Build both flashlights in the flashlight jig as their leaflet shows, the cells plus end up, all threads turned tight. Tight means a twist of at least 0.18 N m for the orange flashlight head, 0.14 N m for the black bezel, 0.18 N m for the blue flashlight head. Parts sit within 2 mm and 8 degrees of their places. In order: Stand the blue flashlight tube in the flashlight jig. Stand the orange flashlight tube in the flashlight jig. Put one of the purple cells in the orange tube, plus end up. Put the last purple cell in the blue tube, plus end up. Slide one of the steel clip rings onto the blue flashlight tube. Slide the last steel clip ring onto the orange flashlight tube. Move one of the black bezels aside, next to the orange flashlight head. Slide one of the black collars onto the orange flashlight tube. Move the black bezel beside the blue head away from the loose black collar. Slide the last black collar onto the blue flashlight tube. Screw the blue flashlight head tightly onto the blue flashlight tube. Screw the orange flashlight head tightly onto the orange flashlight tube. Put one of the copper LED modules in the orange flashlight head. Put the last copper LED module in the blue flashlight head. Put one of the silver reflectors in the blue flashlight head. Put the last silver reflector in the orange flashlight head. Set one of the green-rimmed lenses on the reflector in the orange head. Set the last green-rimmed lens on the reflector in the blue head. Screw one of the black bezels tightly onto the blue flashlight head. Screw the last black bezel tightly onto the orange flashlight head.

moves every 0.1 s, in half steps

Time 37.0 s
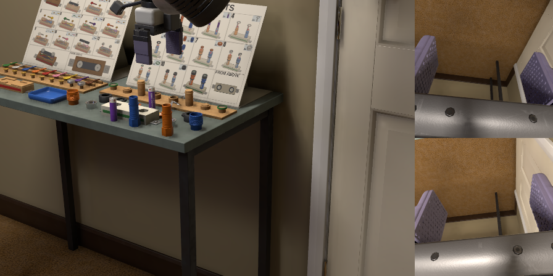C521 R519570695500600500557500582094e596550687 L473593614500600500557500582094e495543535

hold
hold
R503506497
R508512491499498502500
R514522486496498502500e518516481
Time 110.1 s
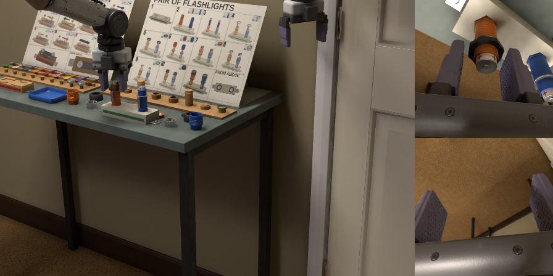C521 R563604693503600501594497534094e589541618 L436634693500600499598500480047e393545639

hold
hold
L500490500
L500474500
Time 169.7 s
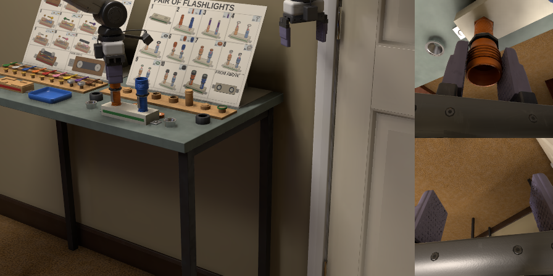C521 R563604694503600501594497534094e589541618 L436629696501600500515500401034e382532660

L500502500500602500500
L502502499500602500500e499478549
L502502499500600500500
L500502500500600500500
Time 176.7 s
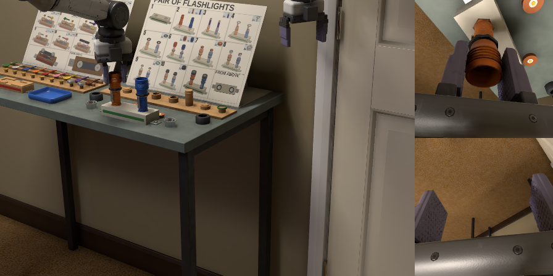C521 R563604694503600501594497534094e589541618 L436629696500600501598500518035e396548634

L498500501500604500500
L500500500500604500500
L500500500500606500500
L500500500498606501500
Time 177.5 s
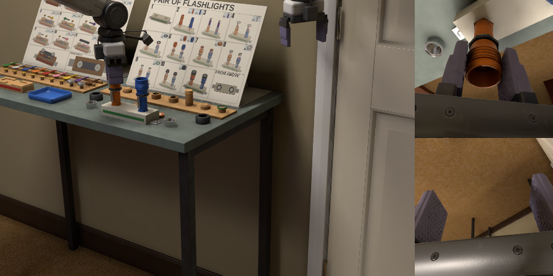C521 R563604694503600501594497534094e589541618 L436629696501600500516500401035e385538651

L500500500500604500500
L500500500500604500500
L500500500500606500500
L500500500500606500500
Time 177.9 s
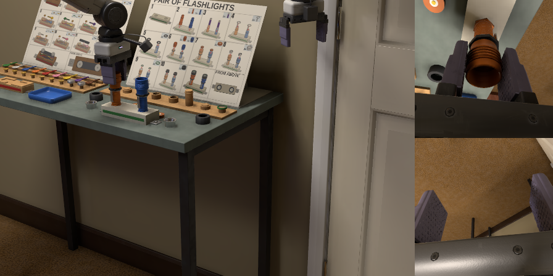C521 R563604694503600501594497534094e589541618 L436629696501600499441500419035e383533659

L500500500500604500500
L500500500500604500500
L500500500500606500500
L500500500500606500500e500474554
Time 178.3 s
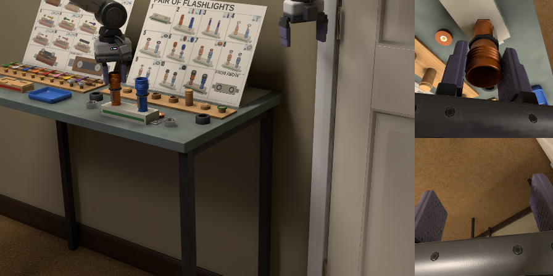C521 R563604694503600501594497534094e589541618 L436629696500600499401500485035e382529668

L500500500500604500500
L500500500500604500500
L500500500500606500500
L500500500500604500500
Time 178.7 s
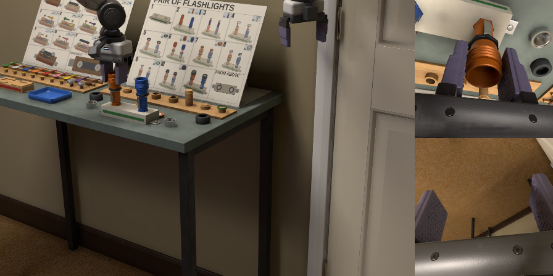C521 R563604694503600501594497534094e589541618 L436629696499600499420500560035e383523680

L500500500500604500500
L500500500500604500500
L498500501500590500500
L498500501500548500500
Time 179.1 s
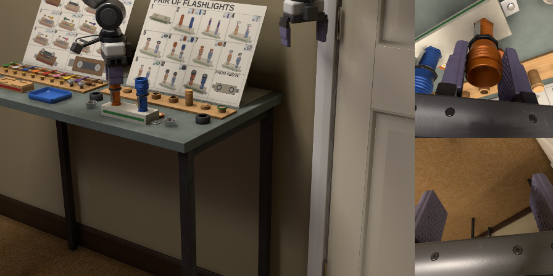C521 R563604694503600501594497534094e589541618 L436630696499600500477500597035e388517693

hold
hold
L500500500499500503510
hold
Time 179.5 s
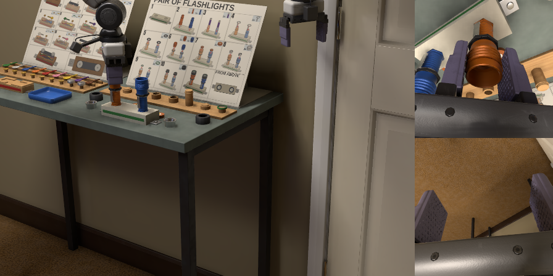C521 R563604694503600501594497534094e589541618 L436630696499600499478500598035e389517694

L500500500500500500500
hold
L500500500500498500500
L501500502500466500500
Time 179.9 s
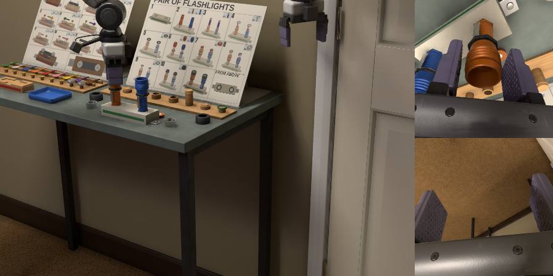C521 R563604694503600501594497534094e589541618 L436629696499600500475500597045e389517694

L500500500500424500500
L499502498500400500500
L500500500500396500500
L500500500500398500500
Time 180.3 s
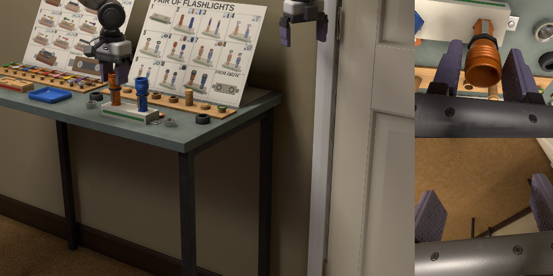C521 R563604694503600501594497534094e589541618 L436629696499600499417500555045e384522683

L499500498501398502500
L502500499501398502500
L502500499502398499500
L500500500502398499500
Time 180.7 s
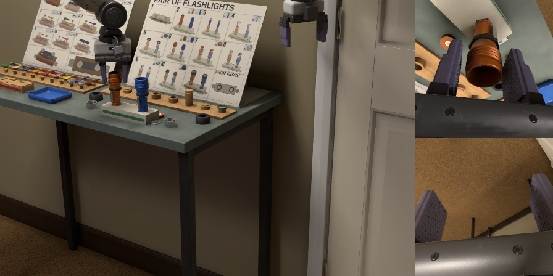C521 R563604694503600501594497534094e589541618 L436629696500600499402500481045e382527671

L500500500501398502500
L501500502501398502500
L500502500500398500500
L499502498500398500500
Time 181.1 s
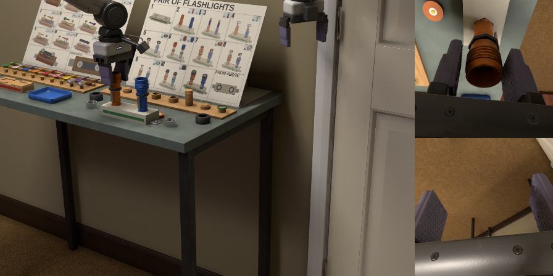C521 R563604694503600501594497534094e589541618 L436630696501600498443499418045e383532661

L500500500500396500500
L500500500501396502500
L500500500501398502500
L502500499502398499500
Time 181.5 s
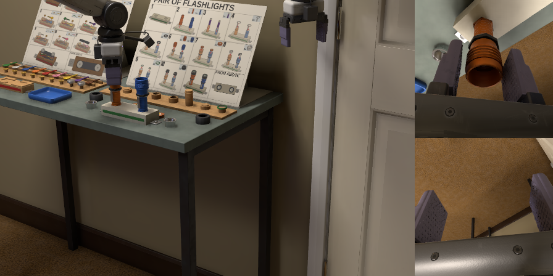C521 R563604694503600501594497534094e589541618 L436630696501600499517499401045e385537652

L503500501502398499500
L500500500500398500500
L501500502501398502500
L500500500501396502500e520520469
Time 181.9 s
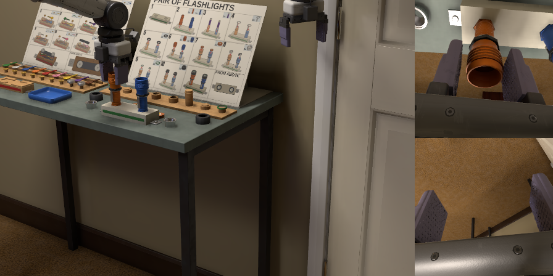C521 R563604694503600501594497534094e589541618 L436629696500600500581500442045e389542644

L500500500500396500500
L500500500500398500500
L502502499500398500500
L502502499500398500500
